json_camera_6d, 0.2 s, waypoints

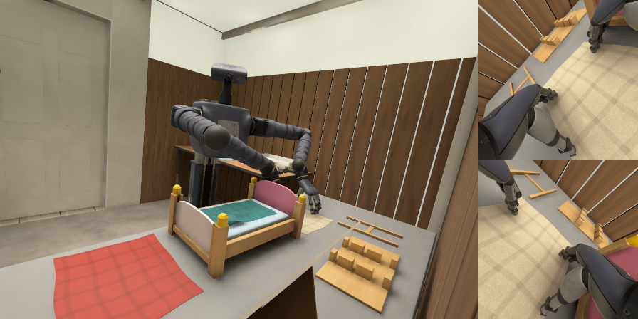R 190 245 956, -13 98 16, 78 20 -60, 96, tips 15 -12 123, 21 105 124, 4 106 125, -13 106 122, -28 104 102. L 329 241 1091, -13 98 16, -47 -21 86, 96, tips 15 12 123, 21 -106 124, 4 -106 125, -13 -107 122, -28 -105 102. Base. Camera 390, 13 -98 -16
{"right": {"position": [0.190, 0.245, 0.956], "rotation": [0.618, -0.046, 0.785, 0.775, 0.202, -0.599], "gripper": 0.096, "thumb": [0.015, -0.012, 0.123], "index": [0.021, 0.105, 0.124], "middle": [0.004, 0.106, 0.125], "ring": [-0.013, 0.106, 0.122], "little": [-0.028, 0.104, 0.102]}, "left": {"position": [0.329, 0.241, 1.091], "rotation": [-0.873, -0.033, -0.486, -0.470, -0.207, 0.858], "gripper": 0.096, "thumb": [0.015, 0.012, 0.123], "index": [0.021, -0.106, 0.124], "middle": [0.004, -0.106, 0.125], "ring": [-0.013, -0.107, 0.122], "little": [-0.028, -0.105, 0.102]}, "base": [0.000, 0.000, 0.000]}

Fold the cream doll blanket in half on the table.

{"right": {"position": [0.189, 0.253, 0.957], "rotation": [0.611, -0.048, 0.790, 0.781, 0.200, -0.592], "gripper": 0.096, "thumb": [0.015, -0.012, 0.123], "index": [0.021, 0.105, 0.124], "middle": [0.004, 0.106, 0.125], "ring": [-0.013, 0.107, 0.122], "little": [-0.028, 0.104, 0.102]}, "left": {"position": [0.329, 0.247, 1.092], "rotation": [-0.873, -0.033, -0.487, -0.471, -0.205, 0.858], "gripper": 0.096, "thumb": [0.015, 0.012, 0.123], "index": [0.021, -0.105, 0.124], "middle": [0.004, -0.105, 0.125], "ring": [-0.013, -0.107, 0.122], "little": [-0.029, -0.104, 0.102]}, "base": [0.000, 0.000, 0.000]}
